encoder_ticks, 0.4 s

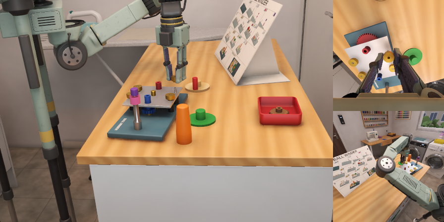R joints -7 114 75 102 63 98 -145, 523 -349 109, 0 0 -100, 70 -71 0, 26. Torso joints 592. Base. Camera 253 -1428 473, 20 90 -40, 97 -24 -6
1969,3347,2903,3204,2768,3167,404,26,592,0,0,2048

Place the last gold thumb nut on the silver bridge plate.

1970,3339,2915,3219,2776,3153,337,19,592,0,0,2048
